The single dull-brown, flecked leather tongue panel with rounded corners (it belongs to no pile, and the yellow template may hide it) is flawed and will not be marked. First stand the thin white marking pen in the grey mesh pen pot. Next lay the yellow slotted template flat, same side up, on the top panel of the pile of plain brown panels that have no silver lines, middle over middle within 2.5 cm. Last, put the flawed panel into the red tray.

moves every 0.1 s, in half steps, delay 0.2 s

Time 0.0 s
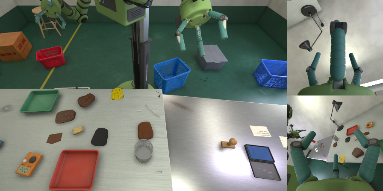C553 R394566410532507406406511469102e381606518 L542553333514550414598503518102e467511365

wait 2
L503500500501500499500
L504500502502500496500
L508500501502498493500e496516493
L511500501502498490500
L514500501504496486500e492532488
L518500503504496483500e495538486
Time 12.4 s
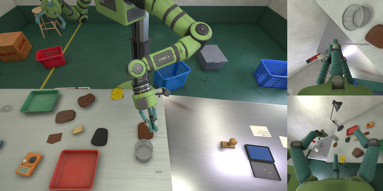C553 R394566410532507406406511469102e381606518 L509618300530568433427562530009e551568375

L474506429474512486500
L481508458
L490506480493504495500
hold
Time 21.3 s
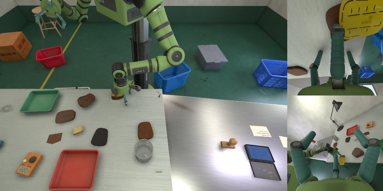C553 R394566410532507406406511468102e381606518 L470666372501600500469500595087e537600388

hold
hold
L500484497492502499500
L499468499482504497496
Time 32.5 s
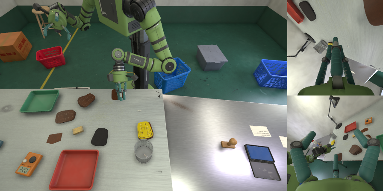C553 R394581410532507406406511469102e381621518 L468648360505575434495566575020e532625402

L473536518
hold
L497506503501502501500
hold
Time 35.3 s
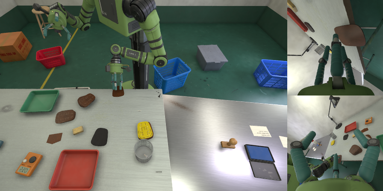C553 R394581410532507406406511468102e381621518 L458657388501566425499575566041e526632425

L500556554467502499500
L500558503479502500500
L501548465
L502534451
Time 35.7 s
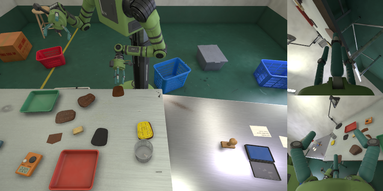C553 R394581410532507406406511468102e381621518 L458664403501548412500588548044e526629443

L501518462500500500500
hold
hold
hold
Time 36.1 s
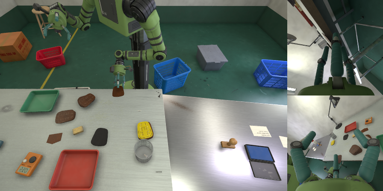C553 R394581410532507406406511469102e381621518 L458669396501545411499589545044e526630439

hold
L500496500500500500488
L500492500500500500480
L500486500
L500480500
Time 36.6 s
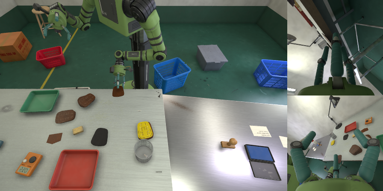C553 R394582410532507406406511469102e381621518 L458669396501546411499589546041e526630439

L500472497
L500464494
L501460492
L501460492500500500497
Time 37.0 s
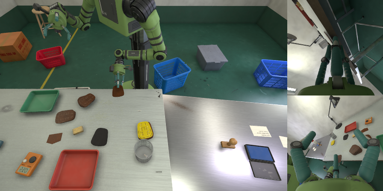C553 R394582410532507406406511468102e381621518 L458666396501546411499589546024e526630439

L501472492
hold
hold
L500498500499500501479
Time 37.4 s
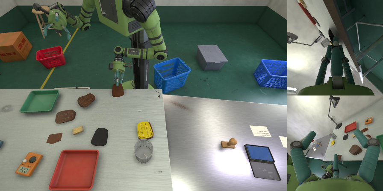C553 R394581410532507406406511468102e381621518 L458660395501546411499589546021e527629439

hold
L500500500500500500500
hold
hold
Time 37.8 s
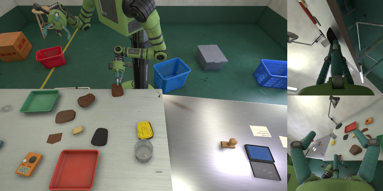C553 R394582410532507406406511468102e381621518 L458659394501546411499589546005e527629439

hold
L495480486503502500500
L491458468508502501500
L484434442516504500500e489510470
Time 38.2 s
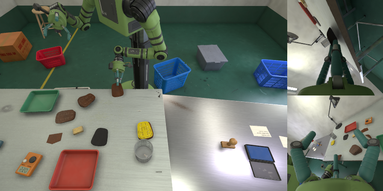C553 R394582410532507406406511468102e381621518 L458659394501546411499589546005e527629439

L479424422518506500500
L475424402518508500500
L471434389517506498500
L468446379514506498500
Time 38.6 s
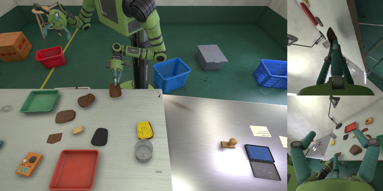C553 R394581410532507406406511468102e381621518 L456651387499552415500585552005e526631435

L465458373513506499500
L464466369511506501500
L465470368511504501500
L465476368508504501500e441496403
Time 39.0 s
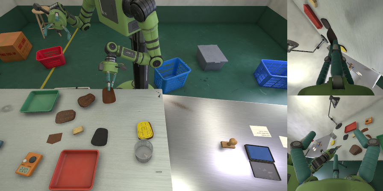C553 R394582410532507406406511469102e381621518 L451641368497560420503580559005e517634425

L465480368508504501500
L464486366506506500500
L464490363
L464498363500506500500
